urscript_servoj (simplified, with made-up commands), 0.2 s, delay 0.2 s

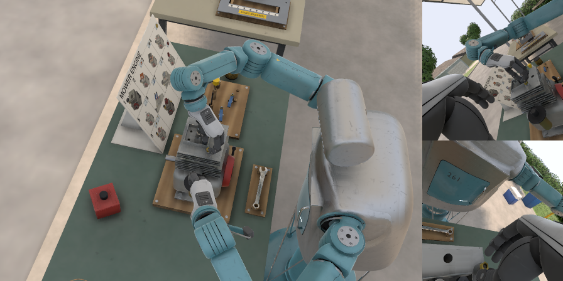R joints 116 16 -80 69 134 -99 -74, 482 -35 1039, 0 0 -100, -75 67 0, 22, tips 15 28 124, 21 66 125, 4 66 125. L joints 106 65 -53 105 123 -73 -20, 479 211 1128, 13 -32 -94, -35 87 -34, 82, tips 15 2 125, 21 -96 126, 4 -96 125. Torso joints 187. Base. Camera 459 779 2169, 1 -59 -81, -99 -14 9
right: servoj([2.0321, 0.2784, -1.4022, 1.2125, 2.3421, -1.7244, -1.2948])
right: rq_move(195)
right: set_thumb([0.015, 0.028, 0.124])
right: set_index([0.021, 0.066, 0.125])
right: set_middle([0.004, 0.066, 0.125])
left: servoj([1.8472, 1.1322, -0.9327, 1.8318, 2.1473, -1.2721, -0.3462])
left: rq_move(36)
left: set_thumb([0.015, 0.002, 0.125])
left: set_index([0.021, -0.096, 0.126])
left: set_middle([0.004, -0.096, 0.125])
set_torso([0.187])
set_base([0.000, 0.000, 0.0000])

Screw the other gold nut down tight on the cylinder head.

right: servoj([2.0204, 0.1505, -1.4009, 1.0604, 2.3237, -1.9068, -1.5605])
left: servoj([1.8475, 1.1319, -0.9329, 1.8323, 2.1470, -1.2716, -0.3452])
